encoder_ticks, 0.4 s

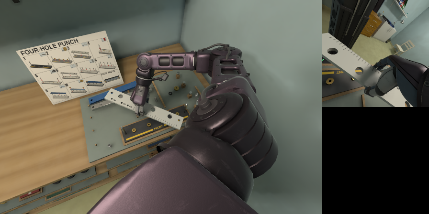R joints 34 64 -53 99 104 -75 -89, 360 -238 164, 0 0 -100, -36 93 0, 55, tips 13 8 105, 19 77 107, 5 74 105, -9 36 47, -18 35 43. Torso joints 814. Base. Head -48 60. Camera 95 -53 718, 33 -37 -87, -75 -67 0
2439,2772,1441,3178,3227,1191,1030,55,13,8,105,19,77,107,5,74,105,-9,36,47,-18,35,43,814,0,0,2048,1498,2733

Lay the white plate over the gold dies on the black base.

2579,2783,1264,3180,3262,1128,867,40,12,21,104,20,78,107,5,62,104,-9,36,47,-18,35,43,815,0,0,2048,1500,2732
